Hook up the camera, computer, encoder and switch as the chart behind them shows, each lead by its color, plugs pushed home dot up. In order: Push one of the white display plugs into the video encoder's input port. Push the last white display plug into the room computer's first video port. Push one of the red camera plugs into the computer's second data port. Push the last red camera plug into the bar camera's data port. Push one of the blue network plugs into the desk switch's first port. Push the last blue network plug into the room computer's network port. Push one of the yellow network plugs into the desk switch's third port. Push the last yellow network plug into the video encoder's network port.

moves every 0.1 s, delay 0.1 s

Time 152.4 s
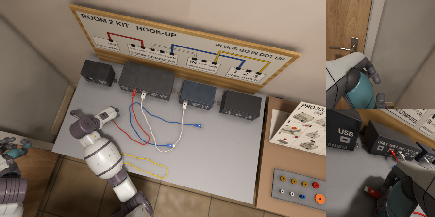C574 R424791321496600502577502564000t524544633i527571635m509554593e470764209 L350723281509570571599499488014t524466634i526418636m509445593e320744155

Rt500503500i500496500
Rt500504500i500496500
Rt500501500i500499500
Rt501503499i501497499m500500497
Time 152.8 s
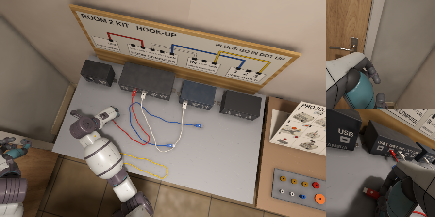C574 R424791321496600502577502564000t524547633i527568635m509554593e470764209 L350723281509570571599499488014t524466634i526418636m509445593e320744155

Rt501503498m500499496
hold
Rm500500496
hold
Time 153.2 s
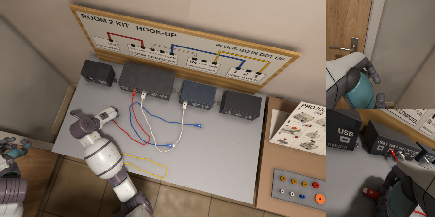C574 R424792321496600502577502564000t524547633i528568635m509554589e470764209 L350722281509570571599499488014t524466634i526418636m509445593e320744155

Ri500497499m500500497
R500502500m500500498
R500497500m500500499
R500490500500501500500m500500501
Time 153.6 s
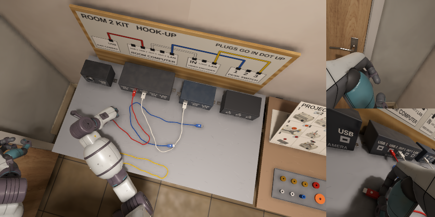C574 R424791321496600502577502564000t524547633i528568635m509554586e470764209 L350722281509570571599499488014t524466634i526418636m509445593e320744155

R499482501501503500500
R497478503501505501500
R495480505502509502500m500500501e487495512
R494484508502513502500e489494518
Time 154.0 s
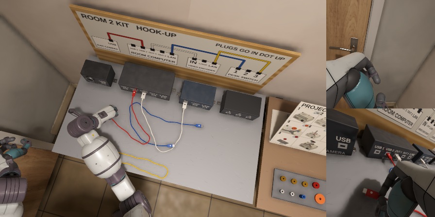C574 R424785322495600503579502561000t524547633i528567635m509554587e468763211 L350722281509570571599499488014t524466634i526418636m509445593e320744155

R493486510503516502500e490492522
R492486511504517502500e485491520
R491486510504518502500e485490519
R491488510504518502500e486489520
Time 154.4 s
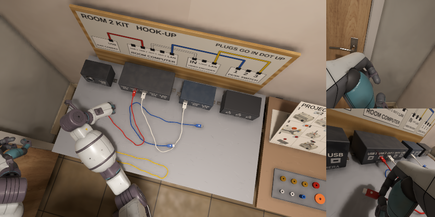C574 R421778326494599509591502542000t524547633i528567635m509554587e462760218 L350722281509570571599500488014t524466634i526418636m509445593e320744155

R491490511505517502500
R490494512505517502500e470489509
R489499512504518501500e466488507
R488502513505518500500e468486509
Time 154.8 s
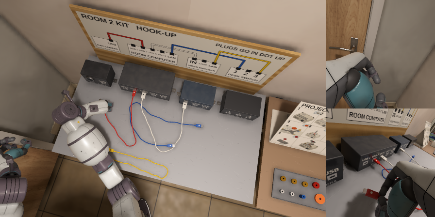C574 R416774331494598518599503514000t524547633i528567635m509554587e450754225 L350723281509570571599499488014t524466634i526418636m509445593e320745155

R488504514505518500500
R488506514505517500500
R488506515505517500500
R488507515505517500500
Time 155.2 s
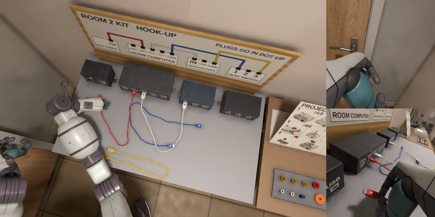C574 R412776336499597524600503491000t524547633i528567635m509554587e441749229 L350722281509570571599499488014t524466634i526418636m509445593e320744155

R488507515505516500500e482481518
R491509515504513499500e489482521
R496511517503509499500e498485523
R500513519502505500500e506488524
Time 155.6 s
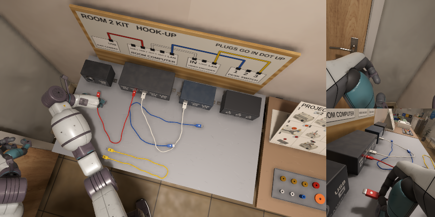C574 R407779344507595530594503467000t524547633i528567635m509554587e433739239 L350722281509570571599499488014t524466634i526418636m509445593e320744155

R503513517e511492521
R503510513e512494517
R502505507e508497509
R501501502500500501500e504500503
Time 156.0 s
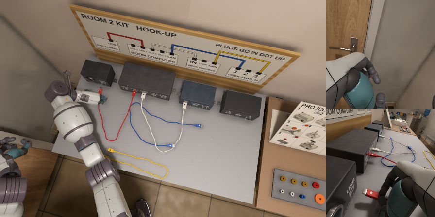C574 R408784350509595531593503464000t524547633i528567635m509554587e437736247 L350722281509570571599499488014t524466634i526418636m509445593e320744155

R499500499
hold
Rm500500499
hold
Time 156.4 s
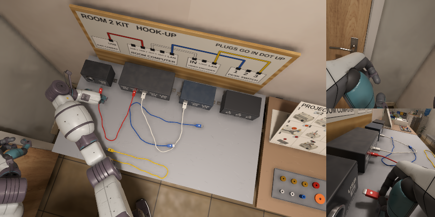C574 R408784350508595531593504464000t524547633i528567635m509554587e437736247 L350722281509570571599499488014t524466634i526418636m509445593e320744155

R501500502497500500500
R502498505492501500500
R502496508489502500500e484476517
R503497508487502500500e477470517
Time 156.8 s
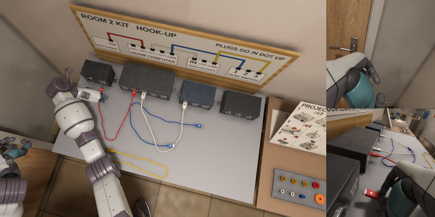C574 R408784351508597524593501463000t524547633i528567635m509554586e436734249 L350722281509570571599499488014t524466634i526418636m509445593e320745155

R501499507486502500500m500500499e478467519
R502498507487502499500e484464525
R501498506490501499500e491470522
R501498506495500500500m500500501e499481515
